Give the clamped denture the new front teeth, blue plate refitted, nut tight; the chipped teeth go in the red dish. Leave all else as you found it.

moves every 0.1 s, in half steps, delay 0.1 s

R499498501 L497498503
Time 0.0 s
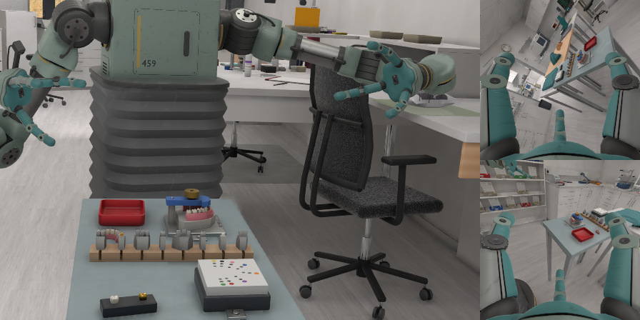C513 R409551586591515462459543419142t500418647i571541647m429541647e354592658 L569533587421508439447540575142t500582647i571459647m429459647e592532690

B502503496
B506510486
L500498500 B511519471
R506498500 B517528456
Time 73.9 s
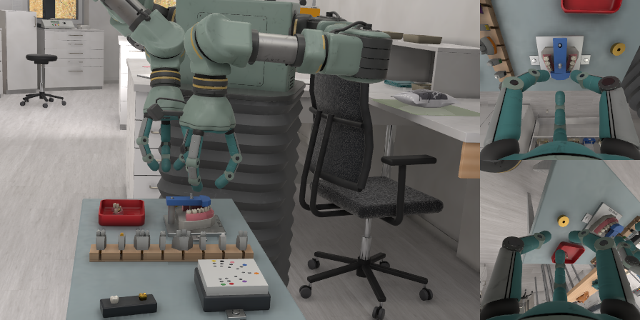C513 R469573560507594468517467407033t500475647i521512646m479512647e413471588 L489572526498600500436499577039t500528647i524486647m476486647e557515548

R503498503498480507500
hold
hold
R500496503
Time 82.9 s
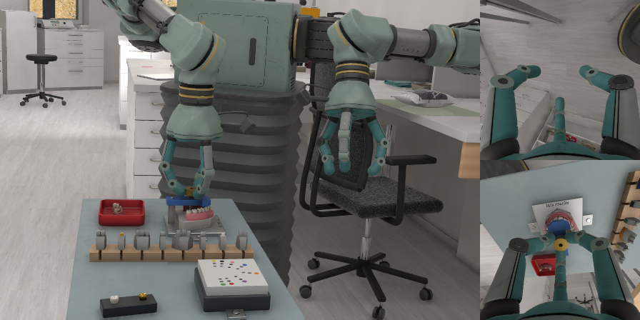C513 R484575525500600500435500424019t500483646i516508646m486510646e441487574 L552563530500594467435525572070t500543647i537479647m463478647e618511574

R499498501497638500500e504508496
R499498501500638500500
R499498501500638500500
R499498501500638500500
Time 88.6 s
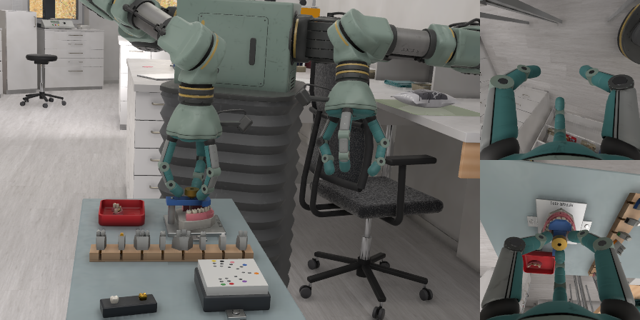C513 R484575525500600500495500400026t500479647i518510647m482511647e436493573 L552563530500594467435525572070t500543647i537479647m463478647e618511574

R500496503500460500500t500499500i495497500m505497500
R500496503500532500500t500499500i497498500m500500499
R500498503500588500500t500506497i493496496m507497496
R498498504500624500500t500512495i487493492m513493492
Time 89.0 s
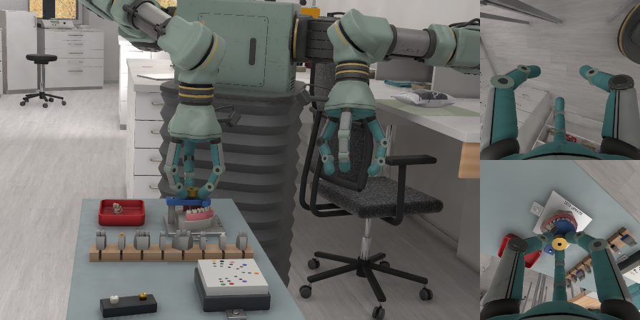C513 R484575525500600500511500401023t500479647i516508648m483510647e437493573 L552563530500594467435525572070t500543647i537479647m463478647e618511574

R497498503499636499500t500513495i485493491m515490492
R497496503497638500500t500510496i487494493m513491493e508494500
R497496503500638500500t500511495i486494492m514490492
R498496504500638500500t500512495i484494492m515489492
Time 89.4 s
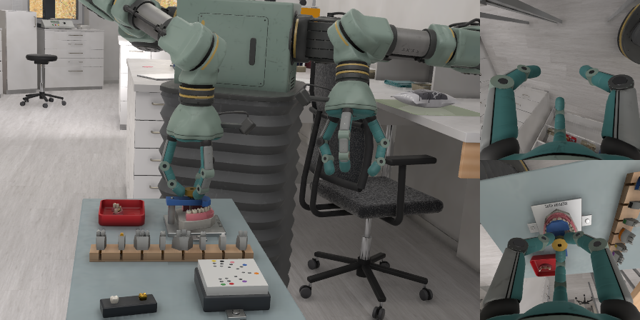C513 R484575525500600500436500423020t500482646i515507646m485510646e437492573 L552563530500594467435525572070t500543647i537479647m463478647e618511574

R498496504499638499500t500513494i483493491m515488491
R498496504497638500500
R498496504500638500500i483493491
R498496504500638500500
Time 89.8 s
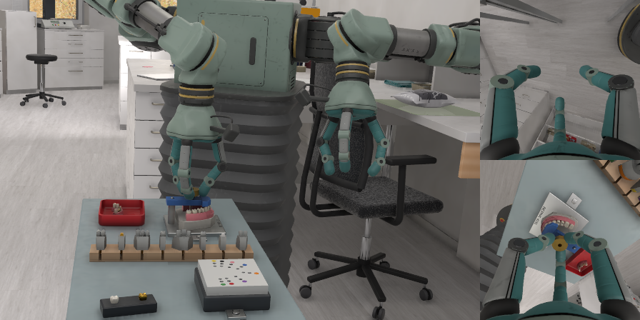C513 R484575525500600500400500496019t500482646i515507646m485510646e437492573 L552563530500594467435525572070t500543647i537479647m463478647e618511574

R498496504500638500500
R498496504499638499500
R498496504499638499500
R498496504499638499500i482494491m515487491
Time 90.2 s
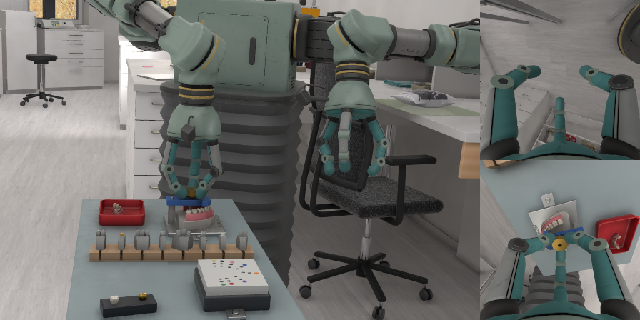C513 R484575525500600500430500572019t500482646i515507646m485510646e437491573 L552563530500594467435525572070t500543647i537479647m463478647e618511574

R500496503500638500500
R501496504500638500500
R501496504500638500500
R500496503500636500500
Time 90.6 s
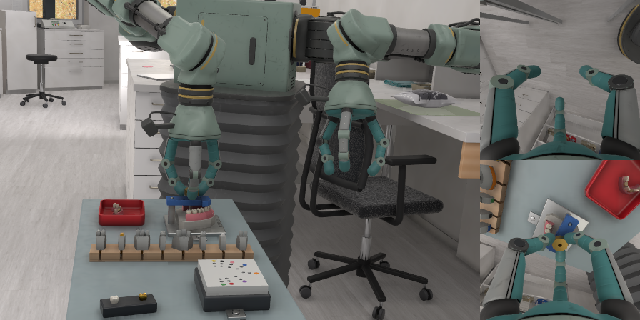C513 R484575525500600500507500600020t500482646i515508646m484510646e438491573 L552563530500594467435525572070t500543647i537479647m463478647e618511574

R500496503500636500500e514494500
R500496503500638500500
R500496503497638500500
R500496503497638500500
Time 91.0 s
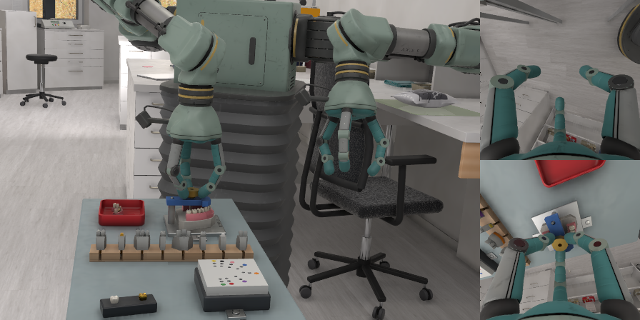C513 R484575525500600500578500562020t500482646i515508646m484510646e439489573 L552563530500594467435525572070t500543647i537479647m463478647e618511574

R500494503499638499500
R499496501499638499500
R499496501500638500500t500510496i487496494m512491494
R499496501500638500500t500503499i495499498m504497498
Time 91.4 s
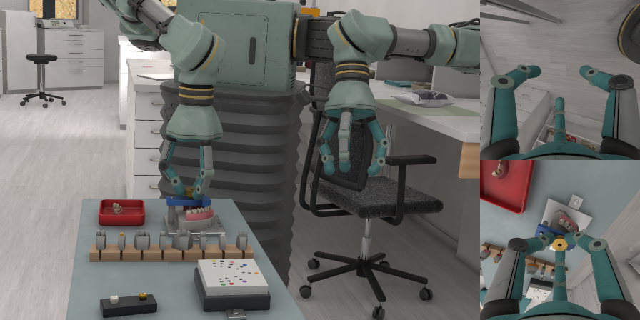C513 R484576525500600500599500483020t500482646i515508646m484510646e440488574 L552563530500594467435525572070t500543647i537479647m463478647e618511574

R499494501500630500500t500499500i501500500m499500500
R499496501499592499500t500498500i502501500m498501500
Rt500497500i502502500m497501500
Rt500496500i503503500m496502500
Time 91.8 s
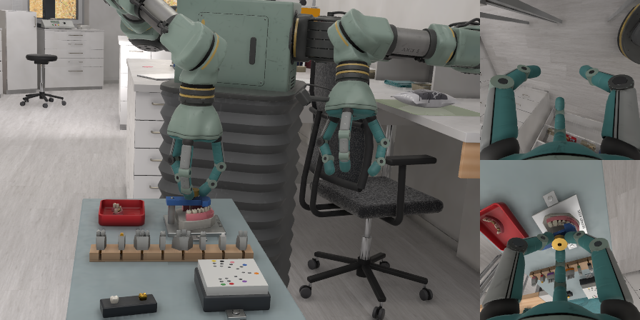C513 R484575525500600500564500423025t500479647i517509647m483511647e441487574 L552563530500594467435525572070t500543647i537479647m463478647e618511574

R497498503500502500500t500496500i505504500
Rt500498500i504503500
Ri502502500
R498498504500492500500
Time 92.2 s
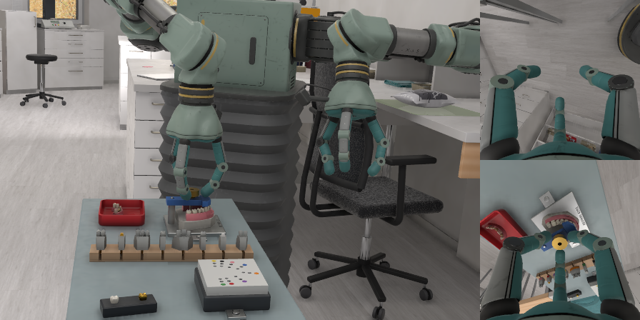C513 R484575525500600500563500422033t500476647i521512647m479512647e441487574 L552563530500594467435525572070t500543647i537479647m463478647e618511574

R498496504500454500500
R498496504500408500500
R498496504500376500500
R498498504500364500500
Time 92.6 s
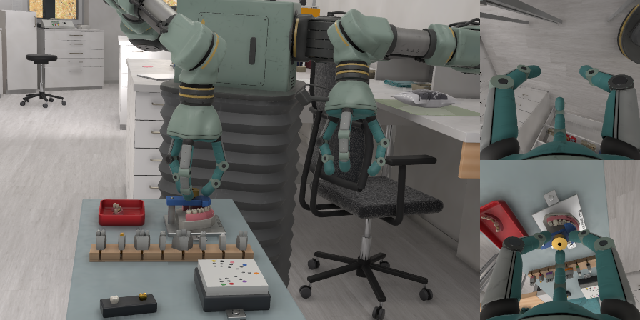C513 R484575525500600500585500448033t500476647i521512647m479512647e440488574 L552563530500594467435525572070t500543647i537479647m463478647e618511574

R498498504500362500500
R497498503500362500500
R497498503500362500500
R499498501500362500500
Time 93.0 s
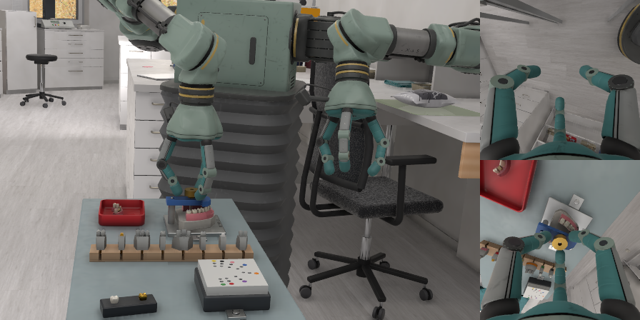C513 R484575525500600500596500528033t500476647i521512647m479512647e439489573 L552563530500594467435525572070t500543647i537479647m463478647e618511574

R500498503500362500500
R500496503500362500500
R498496504500362500500
R498496504500364500500
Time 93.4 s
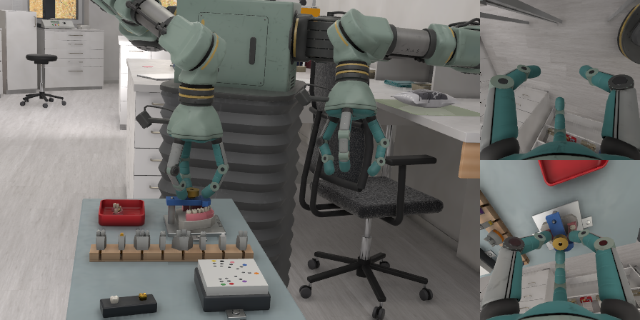C513 R484575525500600500544500590033t500476647i521512647m479512647e438491573 L552563530500594467435525572070t500543647i537479647m463478647e618511574

R498498504500362500500
R498498504500362500500
R497498503500362500500
R497498503500362500500
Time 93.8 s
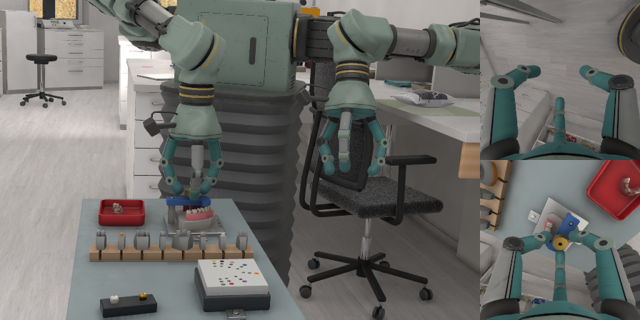C513 R484575525500600500462500593033t500476647i521512647m479512647e438491573 L552563530500594467435525572070t500543647i537479647m463478647e618511574

R497498503500362500500
R498496504500362500500
R498496504500362500500
R498496504500362500500
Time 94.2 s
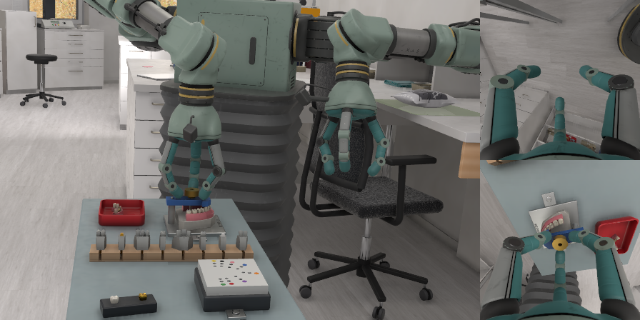C513 R484575525500600500406500534033t500476647i521512647m479512647e437492573 L552563530500594467435525572070t500543647i537479647m463478647e618511574

R499498501500362500500
R499498501500362500500
R499498501500364500500
R498498504500364500500
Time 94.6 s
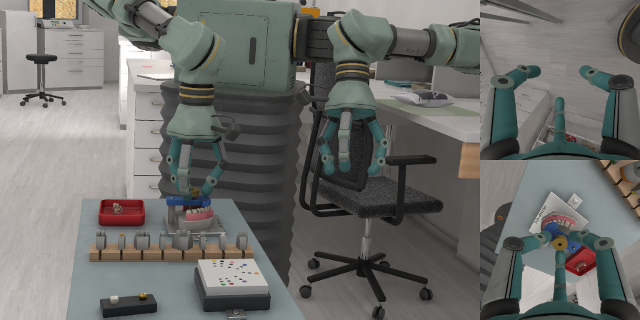C513 R484575525500600500412500453033t500476647i521512647m479512647e437493573 L552563530500594467435525572070t500543647i537479647m463478647e618511574

R498498504500362500500
R498498504500362500500t500505500i496497500m504497500
R498496504500362500500t500506500i495497500
R498496504500370500500m504497500
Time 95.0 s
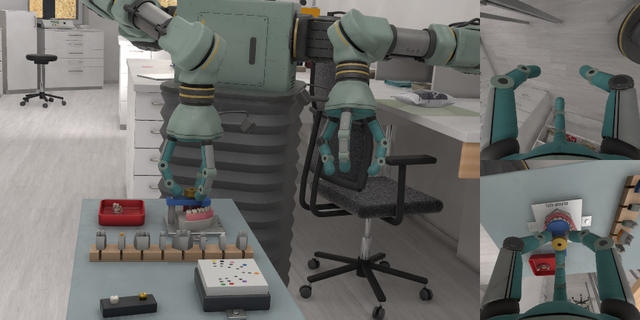C513 R484575525500600500486500401027t500479647i519511647m481511647e436493573 L552563530500594467435525572070t500543647i537479647m463478647e618511574

R497498503500408500500t500506500i495497500m505497500
R497498503500460500500t500501500i495497500m501500500
R499498501500532500500i495497499
R500498503500588500500t500506497i493496496m507497497
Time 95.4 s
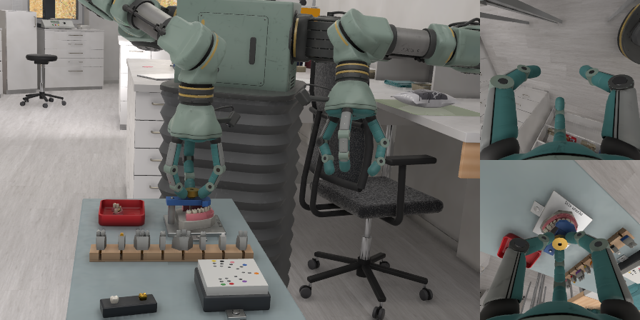C513 R484575525500600500523500403022t500481648i516509648m483509647e436493573 L552563530500594467435525572070t500543647i537479647m463478647e618511574

R499498501500624500500t500511495i489494493m512494494
R497498503500636500500t500512494i488495493m513492493
R497496503500638500500t500512494i486496493m514490492e507498502
R497496503499638499500t500513494i485495492m515489491
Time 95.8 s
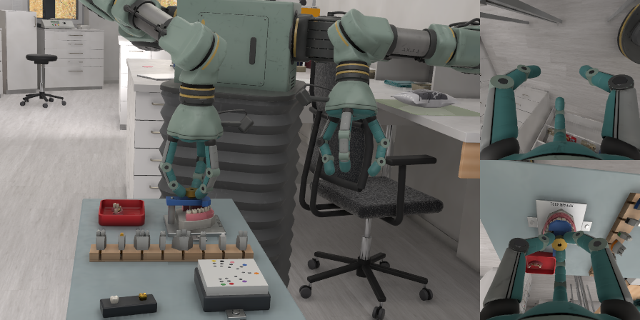C513 R484575525500600500454500411019t500482646i515506646m484510646e437493573 L552563530500594467435525572070t500543647i537479647m463478647e618511574

R497496503499638499500t500514494i483495491m516487490
R497496503499638499500
R497496503500638500500t500513494i482495491
R498496504500638500500m515487491
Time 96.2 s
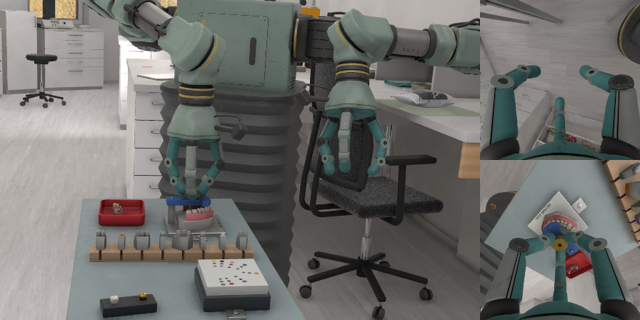C513 R484575525500600500403500475019t500483646i515507646m484510646e437492573 L552563530500594467435525572070t500543647i537479647m463478647e618511574

R498496504500638500500
R498496504500638500500
R500496506500638500500
R500496506499638501500i482496491m515486490e511496500
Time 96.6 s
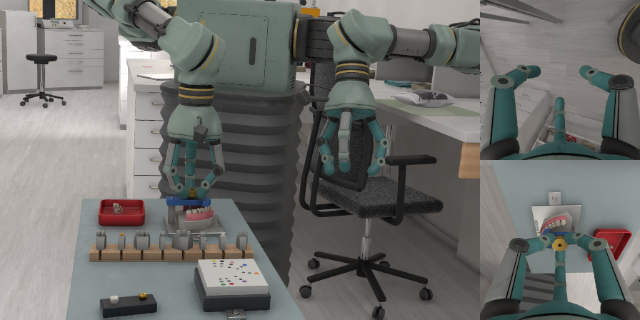C513 R484575525500600500416500555019t500483646i515507646m484510646e437492573 L552563530500594467435525572070t500543647i537479647m463478647e618511574

R500496506497638500500
R500496506499638499500
R501496504499638499500
R501496504500638500500
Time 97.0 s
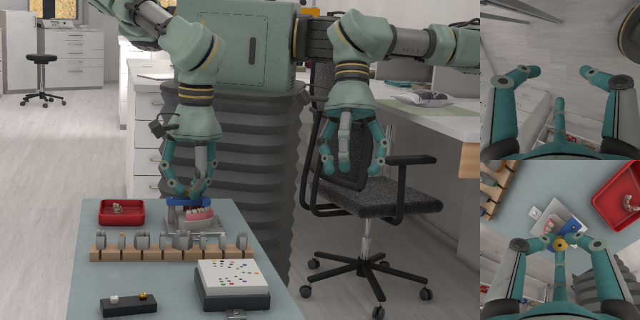C513 R484575525500600500495500600019t500483646i514508646m484509646e438491573 L552563530500594467435525572070t500543647i537479647m463478647e618511574

R501496504500638500500
R501496504500638500500
R503496503499638499500
R501496501499638499500e514494500
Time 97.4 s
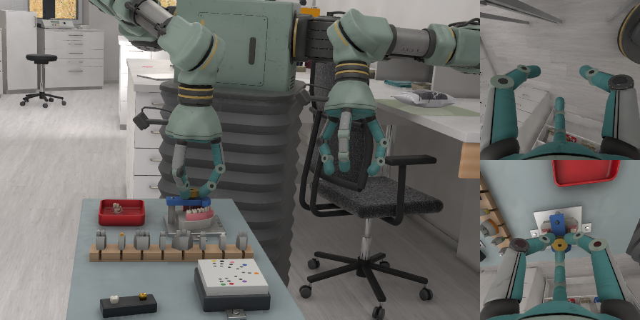C513 R484576525500600500563500577019t500483646i514508646m484509646e438490573 L552563530500594467435525572070t500543647i537479647m463478647e618511574

R501494501499638499500
R501494501500638500500
R500494500500638500500
R500496500499638501500t500510496i487496494m512490493
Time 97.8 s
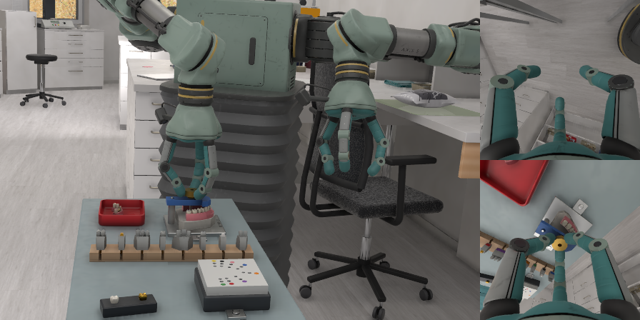C513 R484575525500600500600500505019t500483647i514508646m484509646e440488574 L552563530500594467435525572070t500543647i537479647m463478647e618511574

R500496500497638500500t500503499i495499498m504496498
R500494500497630500500t500499500i501500500m499500500
R497496500499590499500t500498500i502502500m498501500
R497496500500546500500t500497499i502503500m497502500
